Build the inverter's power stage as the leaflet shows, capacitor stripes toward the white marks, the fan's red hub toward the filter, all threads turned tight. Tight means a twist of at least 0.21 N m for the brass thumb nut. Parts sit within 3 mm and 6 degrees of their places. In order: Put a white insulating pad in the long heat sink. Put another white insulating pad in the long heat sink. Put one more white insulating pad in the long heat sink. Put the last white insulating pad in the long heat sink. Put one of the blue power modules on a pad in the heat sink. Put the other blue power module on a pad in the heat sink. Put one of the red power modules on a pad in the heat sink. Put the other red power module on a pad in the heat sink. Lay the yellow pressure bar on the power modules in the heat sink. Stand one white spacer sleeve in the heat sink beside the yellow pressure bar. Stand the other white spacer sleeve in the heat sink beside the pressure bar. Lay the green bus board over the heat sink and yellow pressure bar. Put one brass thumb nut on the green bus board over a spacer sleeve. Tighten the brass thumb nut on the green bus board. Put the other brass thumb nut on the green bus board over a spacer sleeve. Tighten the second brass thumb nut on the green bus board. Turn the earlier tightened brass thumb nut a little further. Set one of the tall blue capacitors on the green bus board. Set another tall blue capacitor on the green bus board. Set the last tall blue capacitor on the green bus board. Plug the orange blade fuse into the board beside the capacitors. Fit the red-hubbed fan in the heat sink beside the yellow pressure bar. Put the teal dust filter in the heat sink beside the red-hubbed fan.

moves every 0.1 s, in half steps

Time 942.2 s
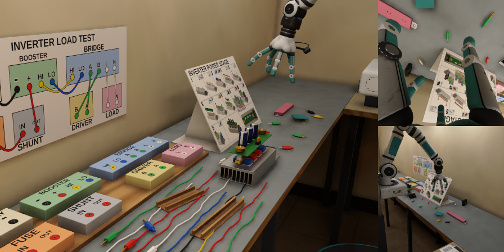C517 R593576690479598501423484439158t500390635i579474651m564589635r436588635l455485647e664443644

R482502606503470503500
R474508603503472503500
R462518594503472503500
R451526588503472503500
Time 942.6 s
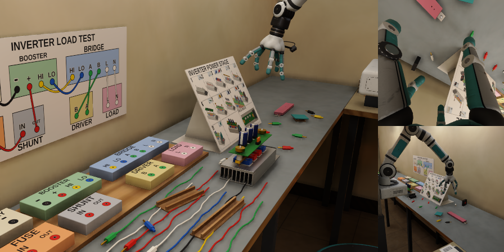C517 R587578712477597497438483423158t500390635i579474651m564589635r436588635l455485647e656451658

R443536578503474503500
R435542569501476504500
R429550556502476506500
R428556547502478506500
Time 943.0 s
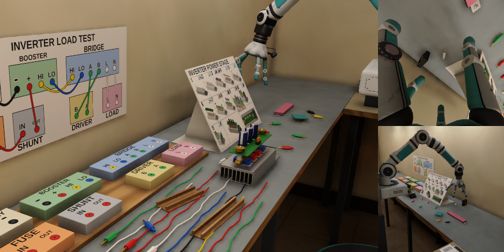C517 R572587727476597493455483412158t500390635i579474651m564589635r436588635l455485647e644466672

R425562538501480504500
R424564532503480503500
R428564524503482503500
R436558517501484504500
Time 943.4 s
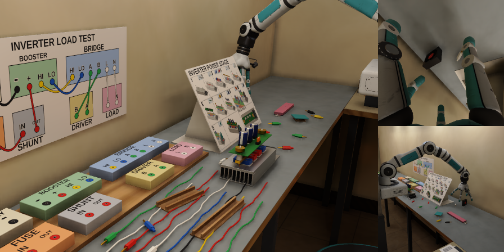C517 R554603735476597490471483406158t500390635i579474651m564589635r436588635l455485647e632485680

R451546511501488504500
R465532505501494504500
R481514501501498502500
R496502500
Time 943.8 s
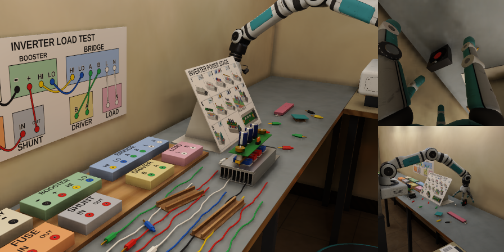C517 R547609736475596489475483405158t500390635i579474651m564589635r436588635l455485647e627497682

hold
hold
Ri510497496
hold
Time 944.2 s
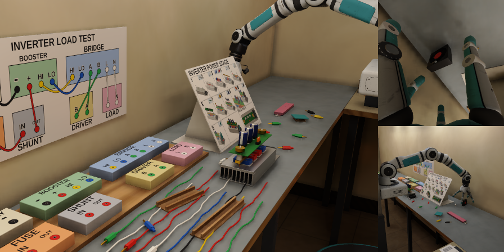C517 R548609736475596489475483405158t500390635i582473650m564589635r436588635l455485647e627497682

Ri504499498
Ri499500500
Ri499500500
Ri503499498
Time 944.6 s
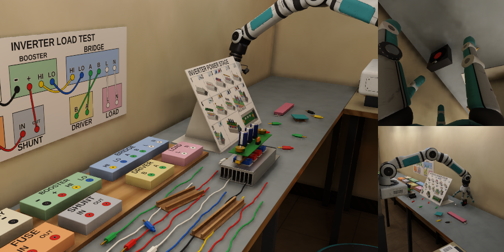C517 R548609736475596489475483405158t500390635i578475651m564589635r436588635l455485647e627497682

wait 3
Ri510497496
Ri506498497
Ri504499498
hold
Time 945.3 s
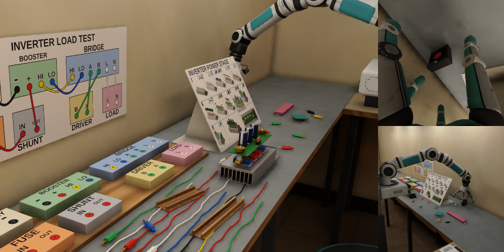C517 R548609736475596489475483405158t500390635i581474651m564589635r436588635l455485647e627497682

hold
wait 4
Ri510497496
Ri506498498
Ri504499498
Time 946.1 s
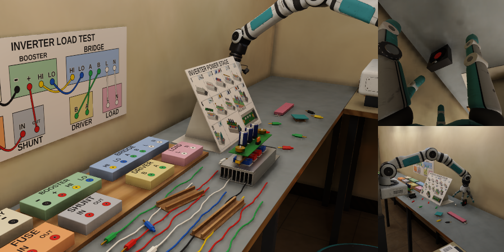C517 R548609736475596489475483405158t500390635i584473649m564589635r436588635l455485647e627497682

Ri499500500
Ri495501501
Ri492502502
Ri491503502
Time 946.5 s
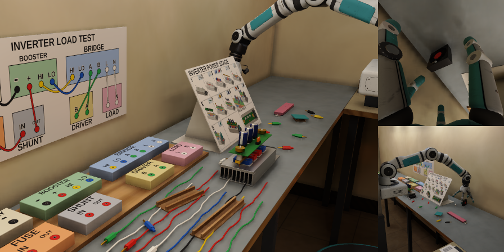C517 R548609736475596489475483405158t500390635i577475651m564589635r436588635l455485647e627497682

Ri491503502
Ri491503501
Ri492503500
Ri493502500
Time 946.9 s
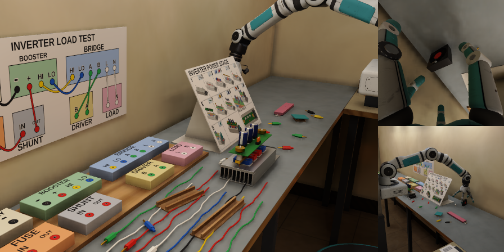C517 R548609736475596489475483405158t500390635i566479652m564589635r436588635l455485647e627497682

Ri492503499
Ri502499497
Ri492503499
Ri490503498
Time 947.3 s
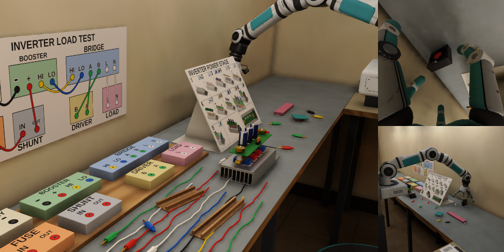C517 R548609736475596489475483405158t500390635i559481651m564589635r436588635l455485647e627497682

Ri488504499
Ri491503498
Ri492503497
hold
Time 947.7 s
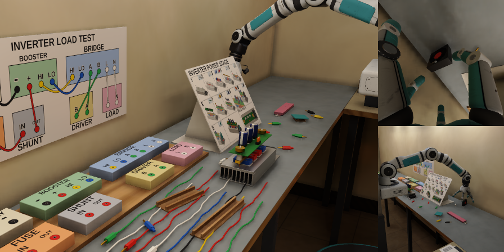C517 R548609736475596489475483405158t500390635i546485648m564589635r436588635l455485647e627497682

hold
hold
hold
R502512499
R502528499
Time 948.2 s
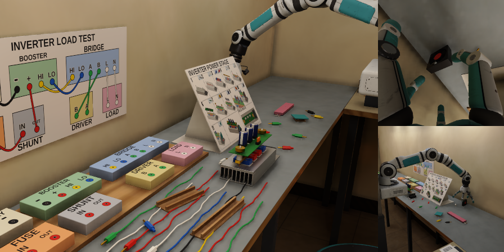C517 R548611736475596489475483405158t500390635i545486647m564589635r436588635l455485647e627498683

R502530499
R502522499
R504510499
hold
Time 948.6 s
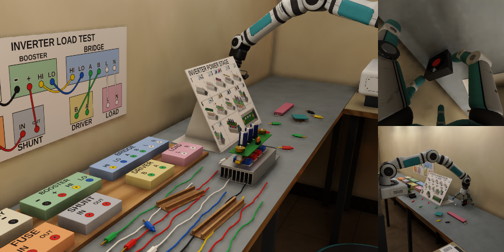C517 R548616736475596489475483405158t500390635i545486647m564589635r436588635l455485647e627501683

R502498499
hold
Rt500512508i490503500l511504500
Rt500500501i488504500
Rt500497498i490503500l509503500
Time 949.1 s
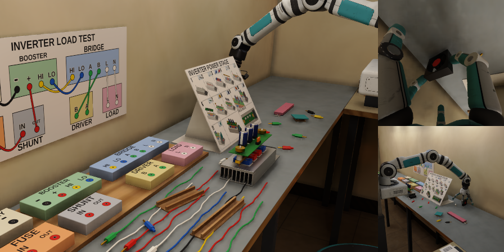C517 R548616736475596489475483405158t500396639i538488647m564589635r436588635l462488647e627501683

Ri493502500l506502500
Ri490502498l510502498
Ri487502497l513502497
Ri484502495l517502495
Ri482502494l519502494
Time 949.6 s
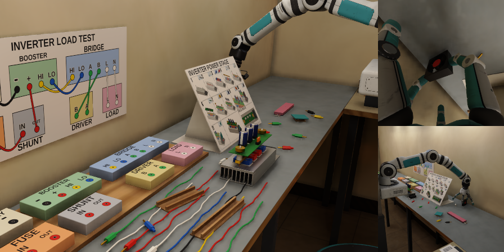C517 R548616736475596489475483405158t500390635i536489648m564589635r436588635l464489648e627501683

Ri480502492l522502492
Ri478502492l523501491
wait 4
R501498497
hold
hold
hold
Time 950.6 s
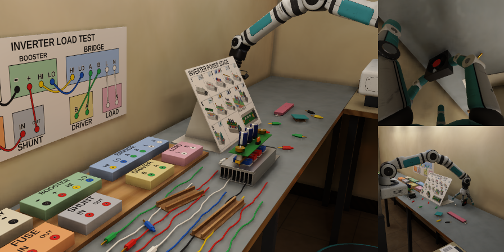C517 R548616736475596489475483405158t500390635i536489647m564589635r436588635l464489647e626501683

R506486498
R514474499
R535466497
R557464493
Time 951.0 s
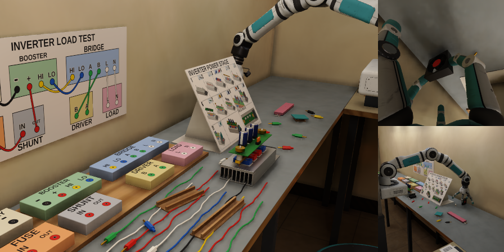C517 R551612736475596489475483405158t500390635i536489648m564589635r436588635l465489647e629495683

R577462487
R591462481
R597464473500502500500
R596466466
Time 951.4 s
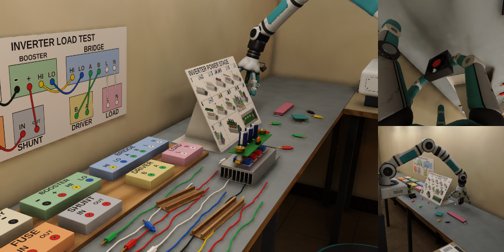C517 R570604732474596490474483405158t500390635i536489648m564589635r436588635l465489647e638478680

R592470455499502498500
R587474447499502498500
R575476434499502498500
R562474422500504500500
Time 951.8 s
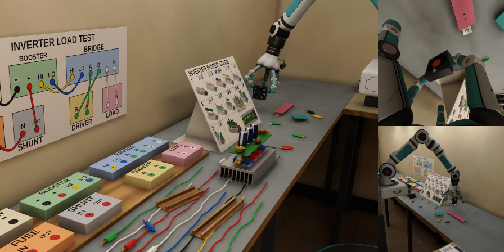C517 R586599723474596490473483405158t500390635i536489648m564589635r436588635l465489647e648464673

R537476408500504500500
R516478399497504499500
R495480399
R480480400499502498500
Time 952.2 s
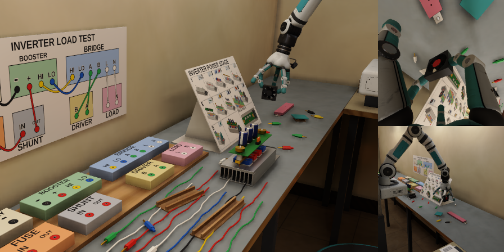C517 R592594700474596491470483406158t500390635i536489648m564589635r436588635l465489647e653454661

R470482402500504500500
R466486402498504501500
R460490404498504501500
R458492405
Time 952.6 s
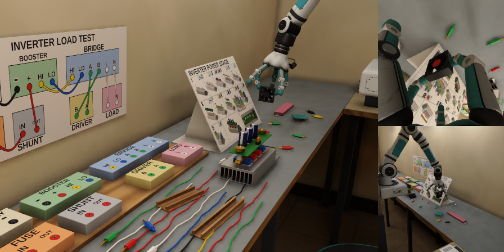C517 R585591679474596492466483407158t500390635i536489648m564589635r436588635l465489647e652449650

R461496406500502500500
R465500411
R474506424498502501500
R486508443
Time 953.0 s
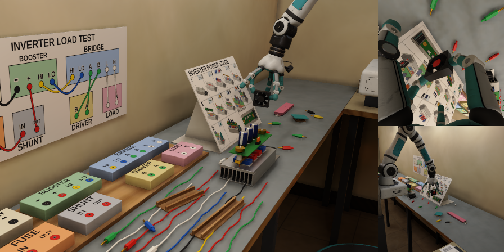C517 R577592660474596493465484408158t500390635i536489648m564589635r436588635l465489647e649449641

R495504470
hold
R503498501
hold
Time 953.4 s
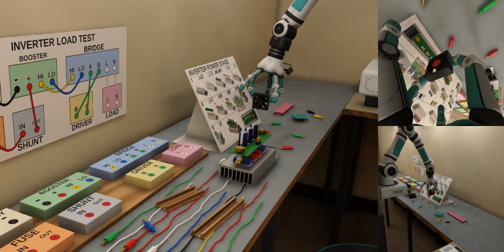C517 R576592656474596492465483408158t500390635i536489648m564589635r436588635l465489647e648449640

hold
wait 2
R503498503
hold
hold
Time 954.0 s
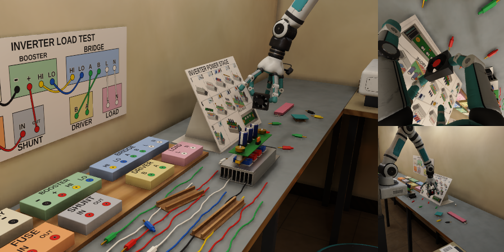C517 R576593656474596492465483408158t500390635i536489648m564589635r436588635l465489647e648449640

hold
B496501500
B485503500
B469505500
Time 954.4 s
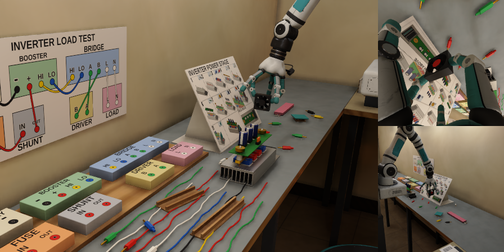C517 R579593654475596492465483408158t500390635i536489648m564589635r436588635l465489647e650449639

B455507500
B448509500
B448509500
B455508500
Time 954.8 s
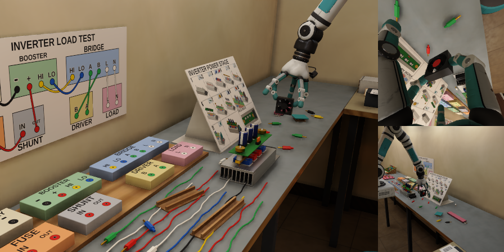C517 R598592640474596492465483408158t500390635i536489648m564589635r436588635l465489647e667449626

B467505500
B483503500
hold
hold
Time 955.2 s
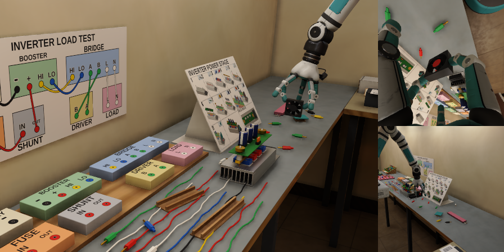C517 R603592636474596492465483408158t500390635i536489648m564589635r436588635l465489647e674449620

hold
hold
hold
hold
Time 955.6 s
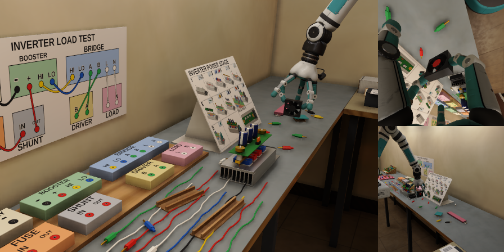C517 R602592636474596492465483408158t500390635i536489648m564589635r436588635l465489647e674449621

hold
hold
R490498485
R476496466
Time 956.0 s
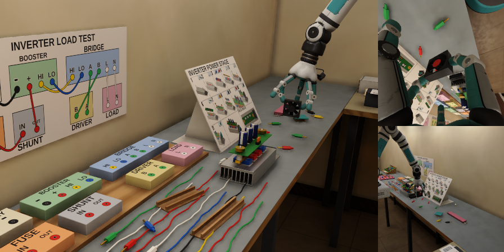C517 R601593634474596492465483408158t500390635i536489648m564589635r436588635l465489647e673449620

R463502444
R455510430500502500500
R449516419500504500500
R447514415498506501500
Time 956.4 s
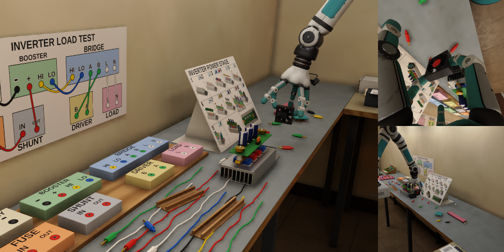C517 R590595618475596493463483409158t500390635i536489648m564589635r436588635l465489647e667452614

R447510413498506501500
R447506415
R446504416501504502500
R446508418499506503500
